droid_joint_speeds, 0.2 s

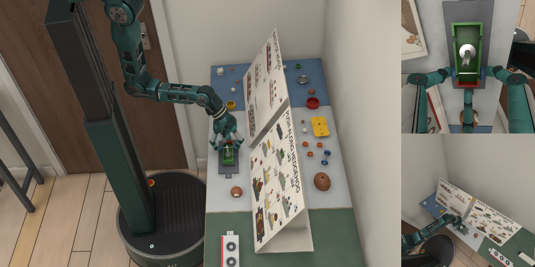R joints 22 -12 103 -13 -52 -159, 352 -132 30, 3 -1 -100, -78 62 -3, 61, tips 0 -42 152, 37 21 152, -28 16 151. Torso joints 814. Base. Camera 297 -1343 1417, -3 68 -73, 99 -10 -12

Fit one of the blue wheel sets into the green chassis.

[0.00, 0.00, 0.00, 0.00, 0.00, 0.00, 0.50, 0.000, -0.013, 0.000, 0.014, 0.008, 0.000, -0.048, 0.027, 0.005, 0.000, 0.000, 0.000, 0.00]
